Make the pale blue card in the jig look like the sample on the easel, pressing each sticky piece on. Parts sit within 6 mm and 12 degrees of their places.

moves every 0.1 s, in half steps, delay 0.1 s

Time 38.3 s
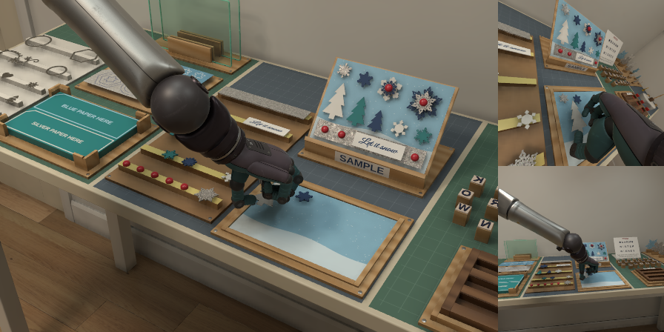C536 R505660440503600501597496524017t517524606i517568608m507544567r490542559l478540554e417563475

hold
hold
R498514500500498500500
R498528500500496500500
R498536500
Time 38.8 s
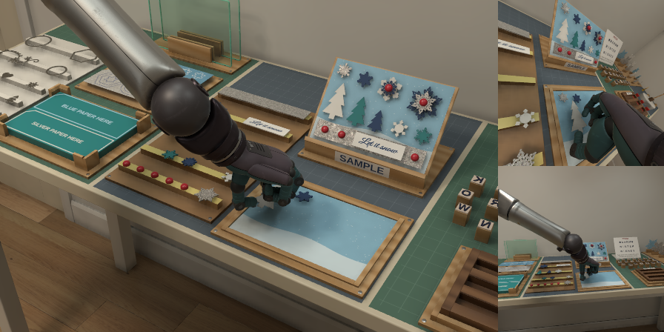C536 R505661440504600501597496524017t517524606i517568608m507544567r490542559l478540554e418565474

R498532498500496500500
R498522498
hold
Rt500499500i500499499m500500502r500500502l501500501
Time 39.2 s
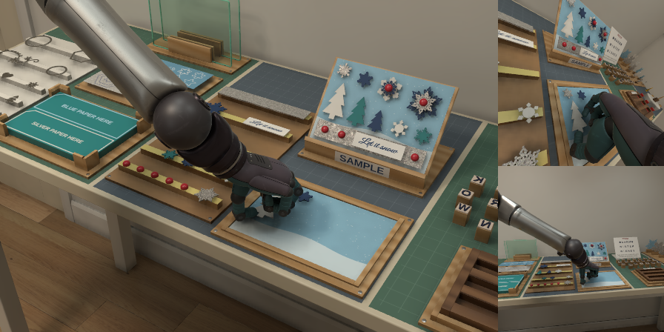C536 R505665440504600501597496526017t517524606i517569608m507544567r490542559l478540554e418568474

Rt500497501i500503500m500500505r500499505l500500503
Rt499495501i499506500m500500506r500500504l500500503
Ri499507501m500500505r500500503l500500503
Rt500497500r500500502
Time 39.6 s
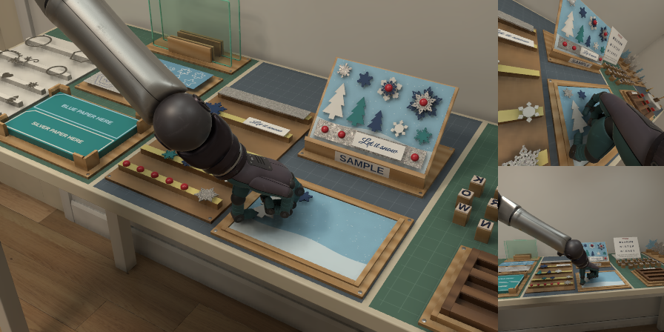C536 R505666440503600501596496526023t516521606i516574608m507543573r490541564l478540557e418569474

R498498498t500497501i500501500
R498486498500500502500r500499501l500499501
R496476500499500506500r500499501
R479474506497500510500
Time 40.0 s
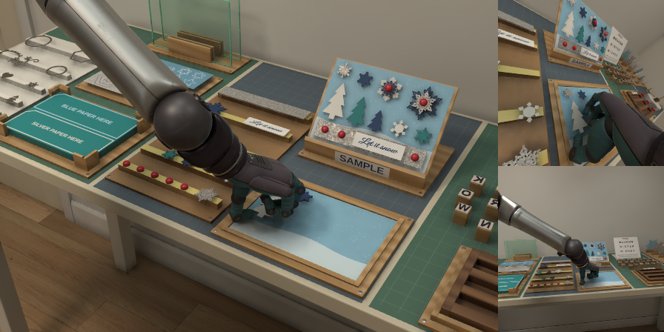C536 R505665440503600501597497526026t516518607i516575608m507543574r490540565l478539559e418568474

R463480510497500512500t500501500l501500501
R463494512497500510500
R473506507
R488514503
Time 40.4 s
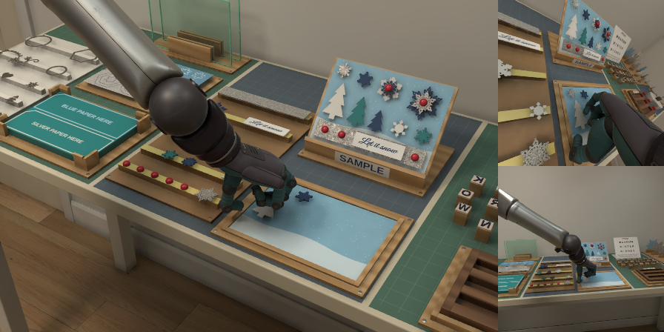C536 R500663441498600499596502526025t516519607i516575608m507543574r490540566l479539560e417563475

R494518499
R498516498
R498508498
hold
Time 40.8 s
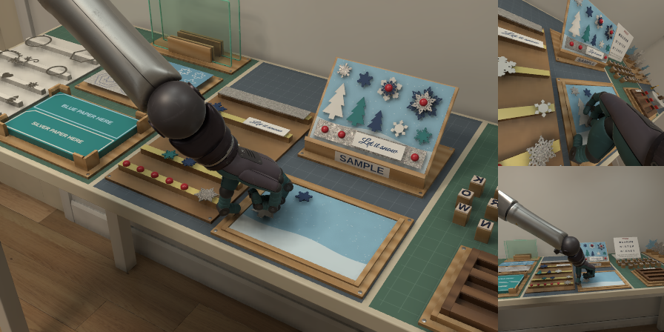C536 R500665442497600499596503526025t516519607i517574606m507543574r490540566l479539560e416564475

hold
R496490498
R494474501
R484454516500502500500t500503499i500498500m500500499r500500499l500500499
R474438539t501505499i501495499m500500497r500500497l500500497
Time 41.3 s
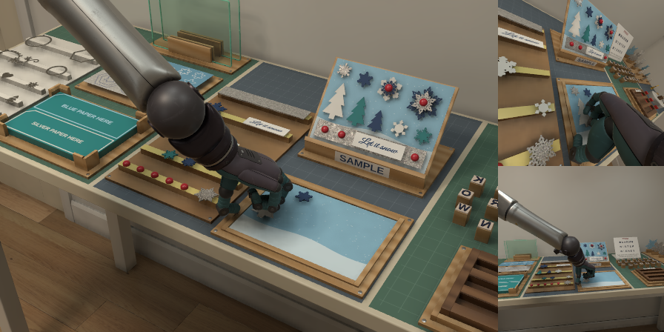C536 R499664442497600499596503526025t516519607i516575607m507543574r490540566l479539560e416563475

R452436569500504498500t501506499i501495499
R433438597500504496500t500498500i500501501m500500501r500500501l500500501
R419450616501504494500l500500502
R412464627501504494500i499503501
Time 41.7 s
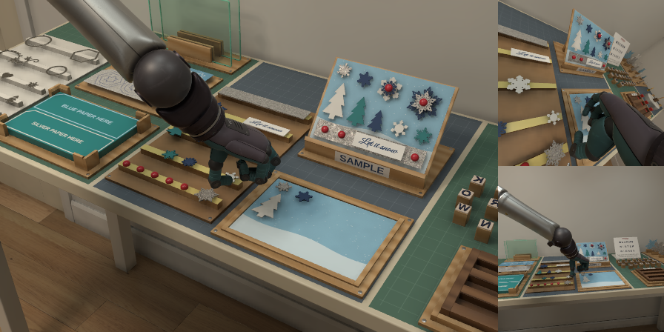C536 R494655450498600499597502524018t517523606i517571607m507543572r490540564l479539558e407554478

R410478631503504494500
R409488633503504494500
R407500633
R410508631500504496500
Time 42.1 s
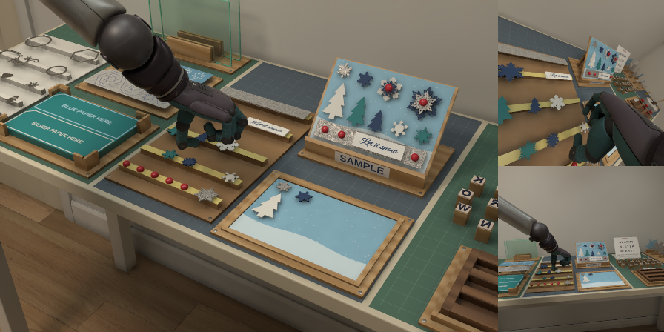C536 R480651472501600500598499522024t516520606i516574608m507543574r490540566l479539559e385544481

R419516616500504496500
R433520597
R455518566
R474512537502500498500
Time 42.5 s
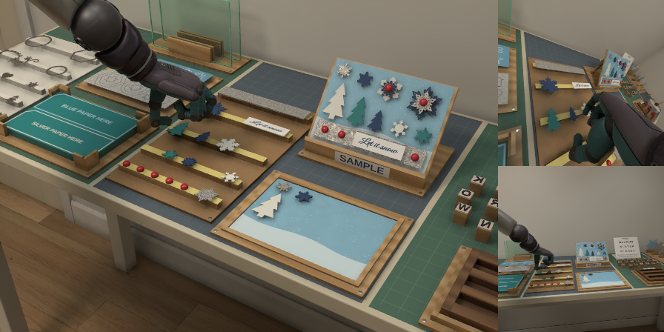C536 R468653490503600500598497520024t516520606i516574608m507543574r490540566l479539559e378539480

hold
hold
hold
R500500500500500500500
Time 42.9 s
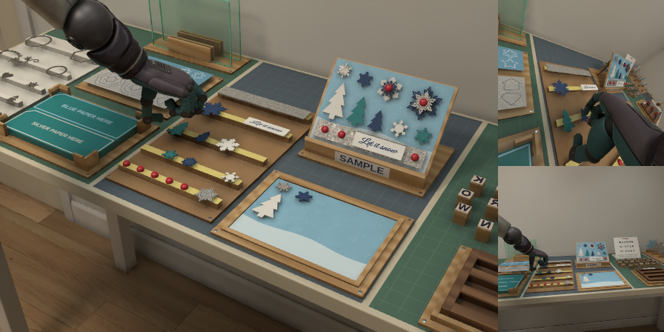C536 R466654493504600501598496520024t516520606i516574608m507543574r490540566l479539559e376540480

hold
hold
hold
R500524504
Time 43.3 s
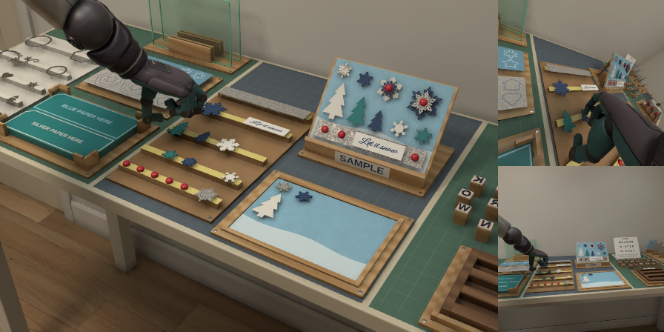C536 R466654493504600501598496520024t516520606i516574608m507543574r490540566l479539559e376540480

R499546508
R497556508
R497548506
R500528502
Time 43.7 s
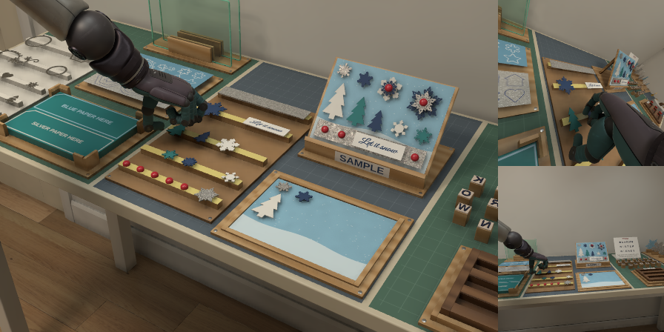C536 R465661495504600501598496520024t516520606i516574608m507543574r490540566l479539559e375548482

R500514498
hold
Rt501504500i501495500
hold
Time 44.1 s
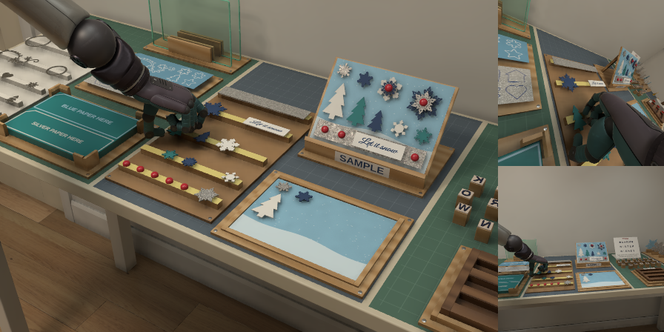C536 R465663495504600501598496520023t516520606i516574608m507543574r490540566l479539559e375550483

Ri500495500
Rt500503500i500495500
Ri501495500
Rt500503500i500500499
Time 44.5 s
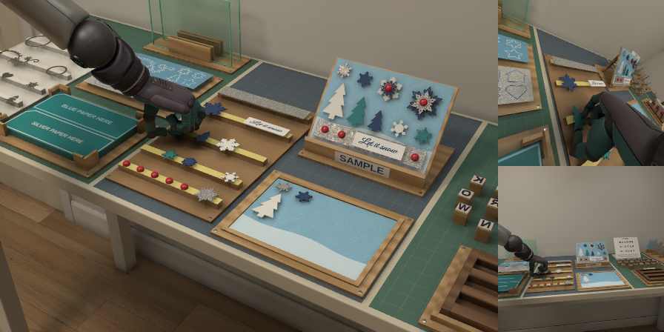C536 R466663495504600501598496520015t517525606i517567608m507543574r490540566l479539559e375550483

Rt500503500i500501499
Rt500499500i500499500
Rt500501499i500496499m500500499
Rm500500497r500500497l500500497
hold
R498496500m500500497r500500497
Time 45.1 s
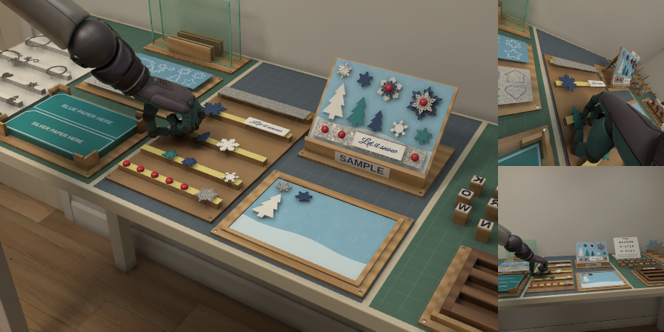C536 R466663495504600501598496520013t517527606i517566607m507544572r490540564l478539558e375550483

R500490500m500500497r500500497l501501498
R500478500m500500497r500501498l501501498
R505466494i500496500l500501498e517454488
R516458478e517458488
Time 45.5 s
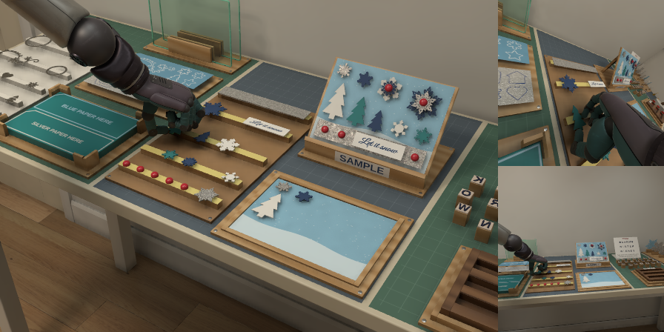C536 R465661495504600501598496520013t517527606i517566607m507544568r491540561l479540555e375547482

R533456455m500500499r499501499e523470490
R554460427e522496498
R570466407e532512503
R582474392e546530507
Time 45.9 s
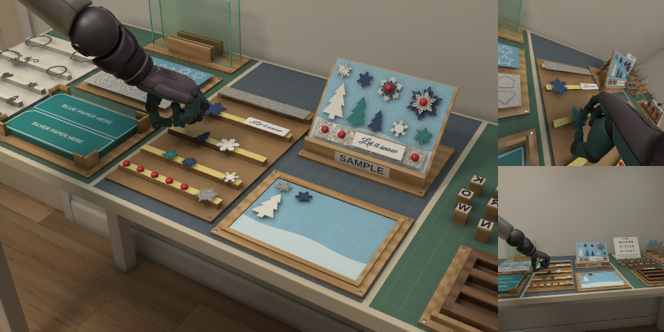C536 R470655489504600501598496520013t517527606i517566609m507544567r490541560l478541554e379544481

R586480387e560538506
R589486383e572542504
R589494381
R591498381
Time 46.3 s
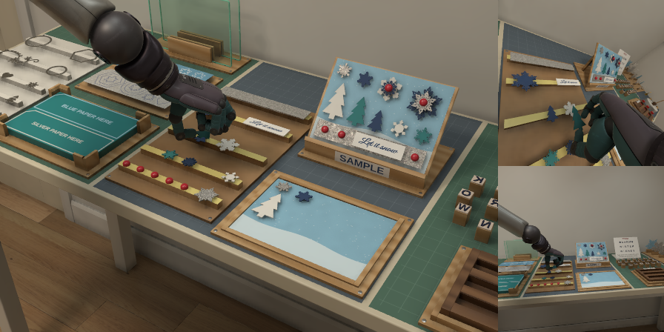C536 R481652474504600501598496520013t517527606i517566609m507544567r490541560l478541554e385549482

R591504383
R591510383
R589516383
R587522383
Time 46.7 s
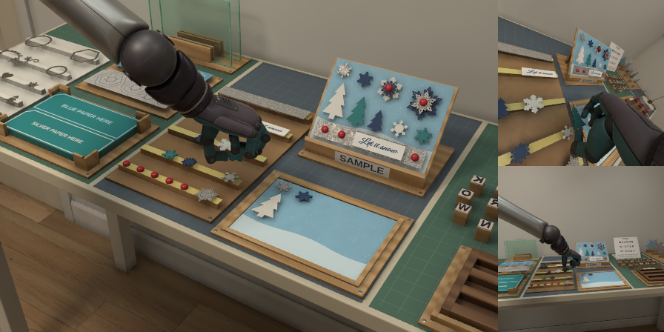C536 R497653455504600501598496520013t517527606i517566609m507544567r490541560l478541554e404558480

R585528386t500501500i501496498
R575534399
R561534418
R540526446
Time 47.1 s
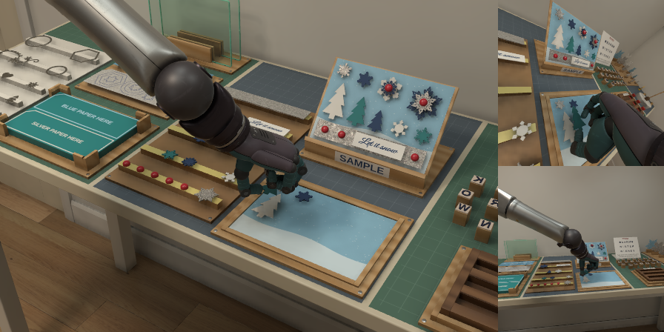C536 R510657438504600501598496520013t517526607i518565608m507544567r490541560l478541554e420566473

hold
hold
hold
hold
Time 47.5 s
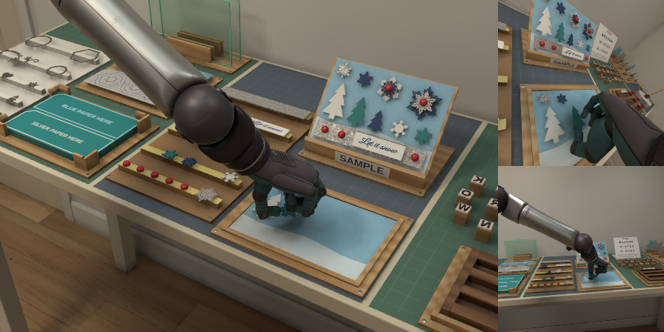C536 R513660433504600501598496520013t517526607i518565608m507544567r490541560l478541554e424568471

R498514498
R498528498500498500500
R498536498
R498532498
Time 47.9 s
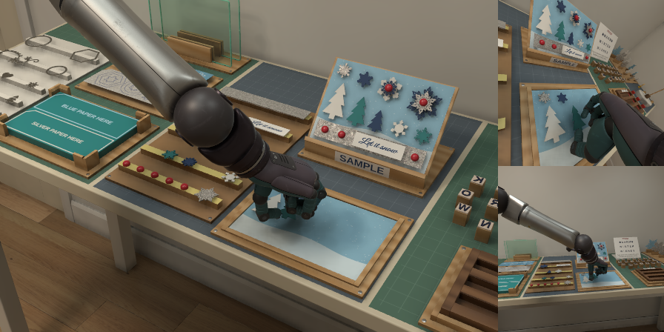C536 R513662433504600501598496520013t517526607i518565608m507544567r490541560l478541554e424569471

R498520498
Ri500497498
Rt500501500i500499500
Rt500499500i500501500
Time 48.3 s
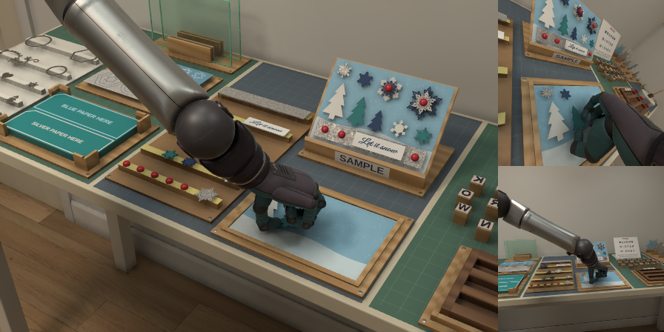C536 R513665433504600501598496521013t517527606i517566608m507544567r490541560l478541554e424572470

Rt500496501i500503501
Rt499494500i499506500
Rt499494500i499507500m500500503r500500502l500499502
Rm500500505l500499504
Ri500501500m500500505r500500502
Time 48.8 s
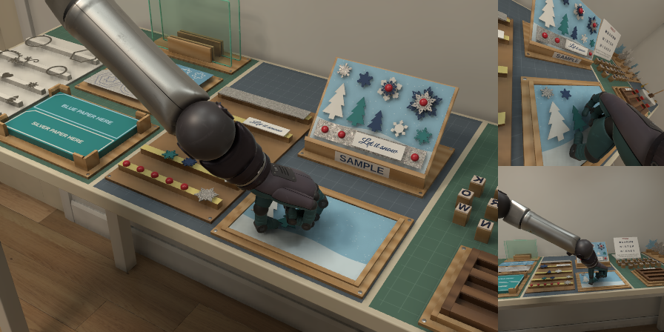C536 R514666433504600501598496521020t516522606i517571608m507543568r490541560l478540555e425572470

Rm500500504r500500502l501499503
R498486498500500502500i500499500r500500502l501500501
R496476500499500506500r500500502l501500501
R481474504497500510500t501501501r500500502
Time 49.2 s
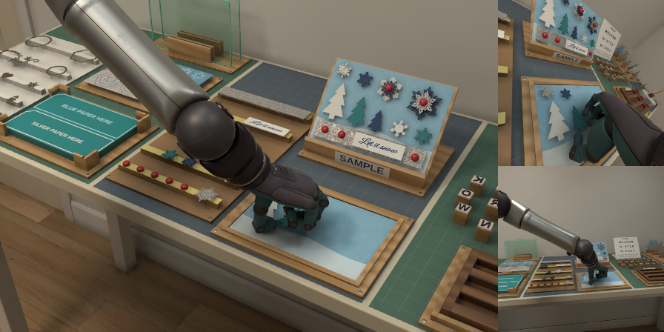C536 R513665433503600501598497521023t516520606i517572608m507543574r490541564l479539559e425571470

R465482510497500514500
R465496510t500502500r500499501
R473506507r500499501
R488514503
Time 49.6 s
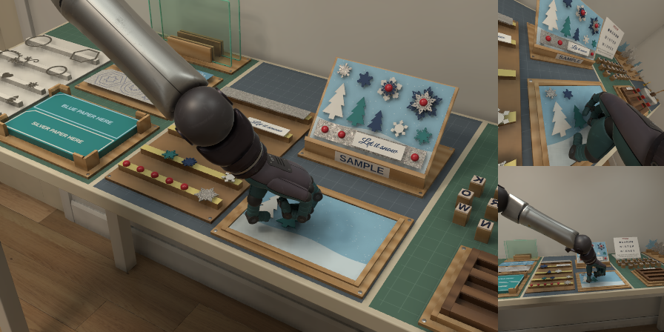C536 R510663434498600499598502521021t517521607i517572608m507543574r490541565l479539559e423567471

R494516499
R498514500
R498508498
hold
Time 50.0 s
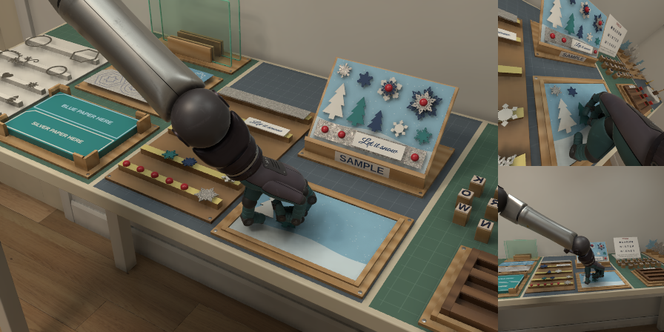C536 R508665435497600499598503521020t516522607i517571607m507543574r490540566l479539559e423568471

hold
R496490498
R496474502
R486454517500500500500t500503499i500498500m500500499r500500499
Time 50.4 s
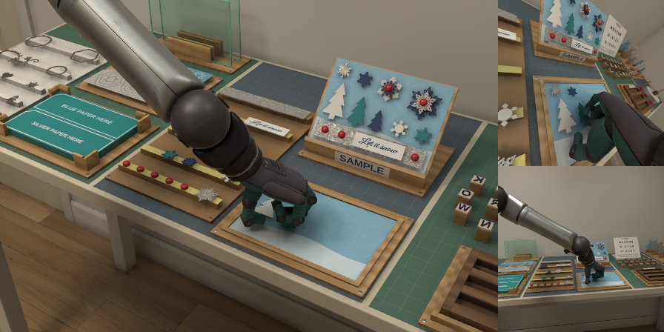C536 R508664435497600499598503521020t516522607i517572607m507543574r490540566l479539559e423567471

R476438540t501505499i501495499m500500497r500500497l500500498
R454434570500502496500t501506498i501494498
R438438596t500499500i500500501m500500502r500500501l500500501
R425452615501502494500t500497501
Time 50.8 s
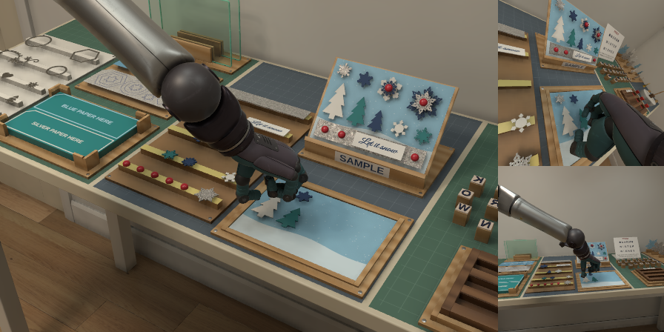C536 R505656441498600499598502520013t517527605i518567606m507543571r490540563l479539557e418561474

R418464626501502494500
R416478630501502494500i500502500r500500501
R415488634501502494500i500501500
R413500634503502494500
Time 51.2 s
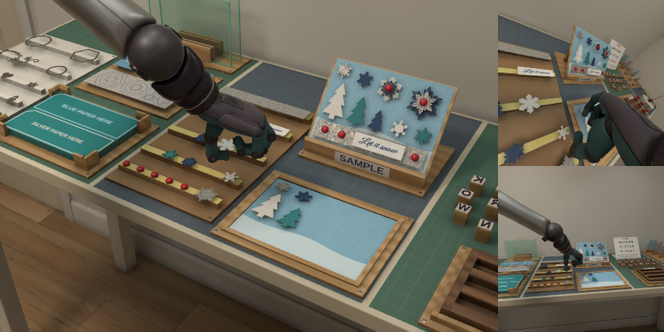C536 R493651460501600500598499519018t517524606i517570608m507543574r490540566l479539559e401553480

R416508632503502494500
R425516617503502494500
R437520598
R459518566500500496500
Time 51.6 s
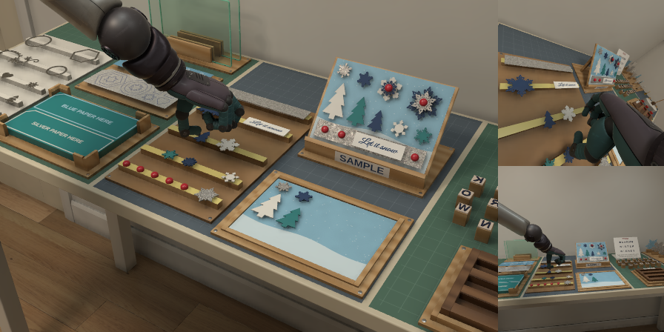C536 R480652481504600501598496518018t517524606i517570608m507543574r490540566l479539560e383547482

R476512538
R490506515
hold
hold
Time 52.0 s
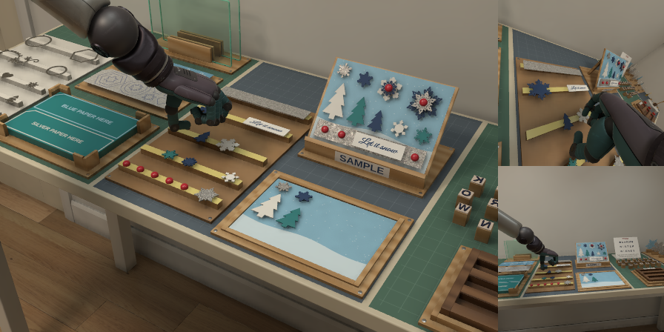C536 R477654486505600500598495518018t517524606i517570608m507543574r490540566l479539560e381547482

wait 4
R502500496
hold
hold
hold
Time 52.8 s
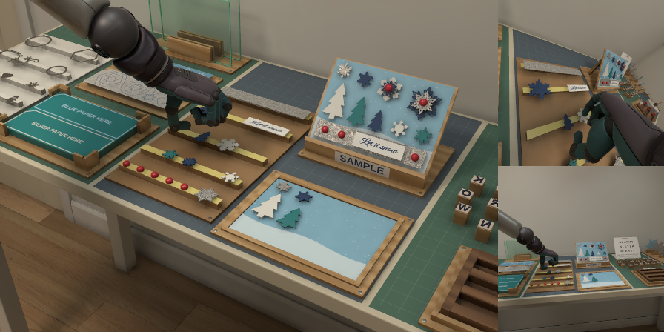C536 R477654486505600501598495518018t517524606i517570608m507543574r490540566l479539560e381548482

hold
R498524504
R497546510
R497556510
R497548506
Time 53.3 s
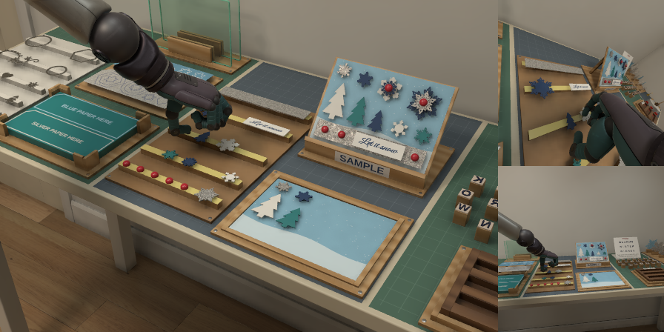C536 R477659487505600500598495518018t517524606i517570608m507543574r490540566l479539560e381553483

R500530502
hold
hold
Rt500505500i500495500
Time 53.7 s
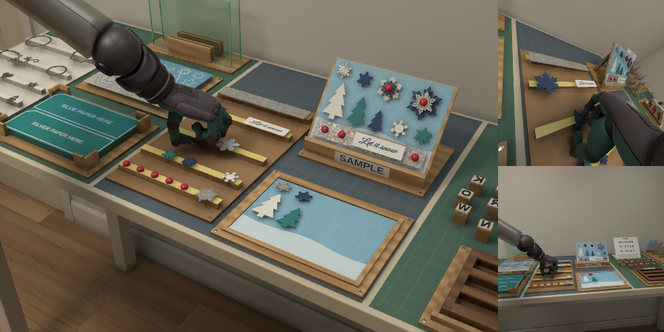C536 R477663488505600501598495518018t517524606i517570608m507543574r490540566l479539560e380557484

hold
Ri500495500
Ri500495500
Rt500501500i500495500
Rt500502500i500501500
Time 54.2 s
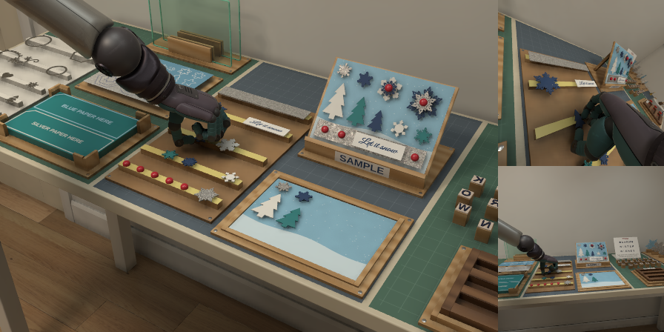C536 R477663488505600501598495518009t517529606i518563608m507543574r490540566l479539560e380557484

Rt500503500i500501499
Rt501504500
Rt501500499i501496499m500500499
Rt501500499i501495499m500500497r500500497l500500498
R500498498
R498494498t500502499m500500497r500500497l501500497
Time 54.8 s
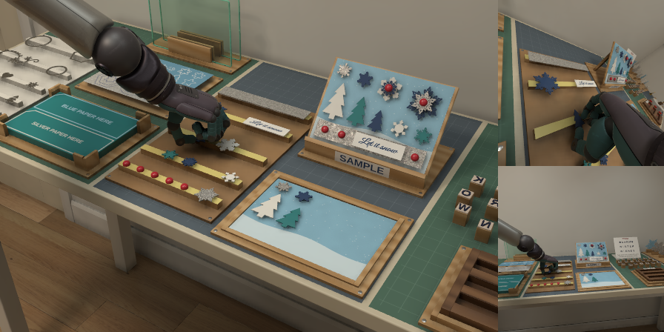C536 R477663488505600501598495518008t518530606i518563607m507543572r490540564l478539558e380557484

R498488498t500503499m500500497r500500497
R498478498i500497499m500500497r500500497l501501498
R503466494t500503499i500496499m500500497r500500497l500500498
R517458476t500502499i500497499m500500497r500501498l500500498
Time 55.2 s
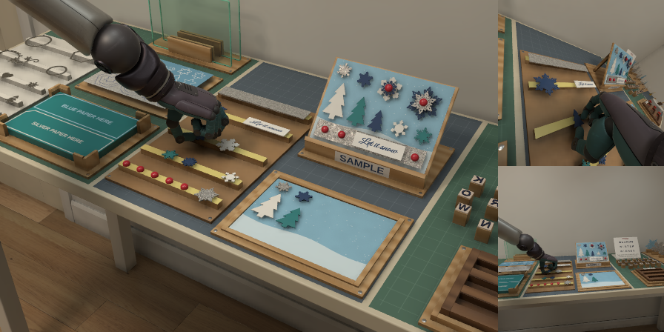C536 R477661488505600501598495519006t518531606i518562607m507544569r490540561l479540555e380556484

R535456451m500501498l500501498
R557458420r500502499l500501499e541500496
R574464395r500501500
R585474378
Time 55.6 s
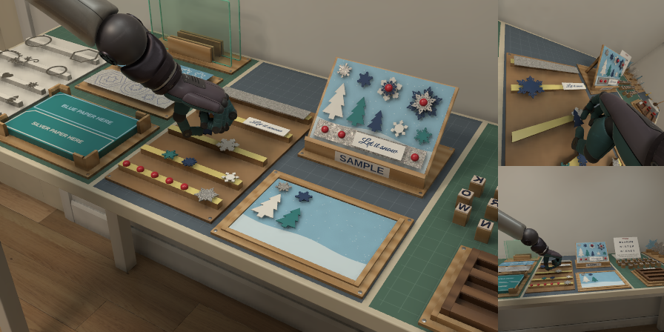C536 R482655481505600501598495518006t518532606i518562608m507544566r490542559l479541553e382552483

R592482369
R595490365
R595496365
R595504365
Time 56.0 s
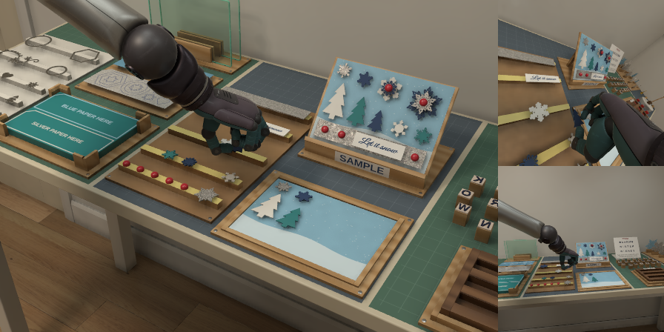C536 R496652462505600500598495518006t518532606i518562608m507544566r490542559l478541553e394557482

R593512367
R591522367
R588530371
R579536384
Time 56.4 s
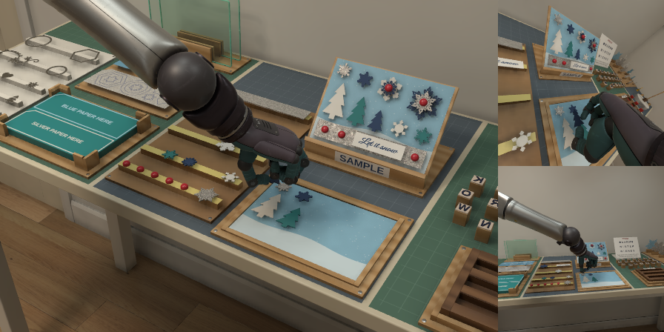C536 R512655439505600501598495519006t518532606i518562608m507544566r490542559l478541553e417567475

R564538404
R541528436
R522516466i501495498r500500499
R506506485500500500500i501496499
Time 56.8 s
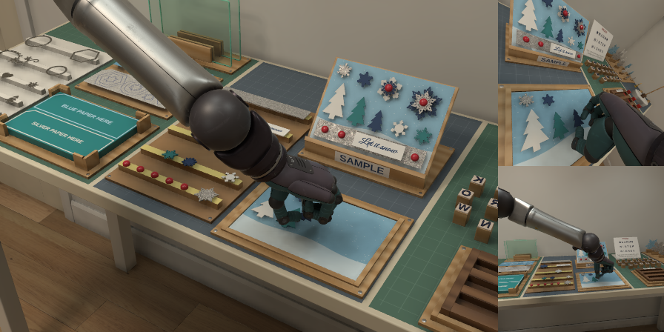C536 R520660428505600501598495518006t518532606i518562608m507544566r490542559l478541553e427572468

R500500496
hold
Rt499501500m500500501r500500501
R498500498
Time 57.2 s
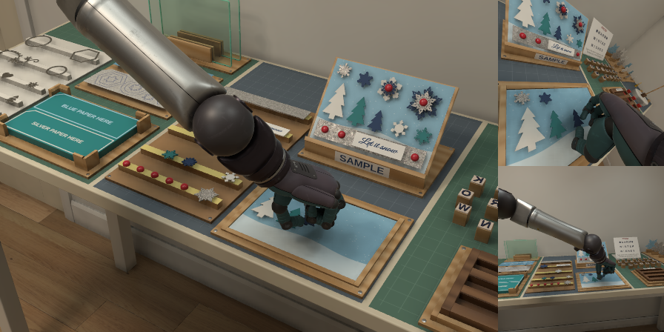C536 R520660427505600501598495519006t518532606i518562609m507544566r490542559l478541553e429573467

R498514498500498500500
R498528498500496500500
R498534498
R498532500502496500500
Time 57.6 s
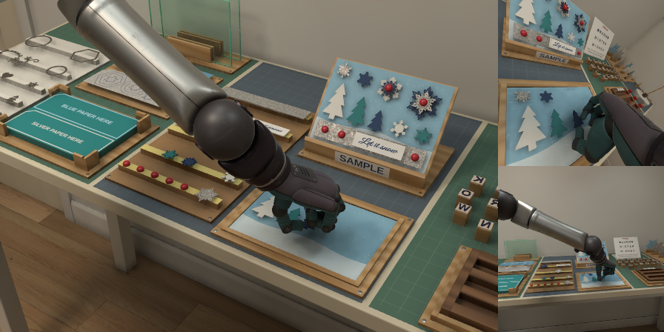C536 R520663427505600501598495520006t517531607i518561608m507544567r490541559l478541553e429575467

R498520500
Rt500501499i500498498
Ri500499500
Rt500499500i500501500
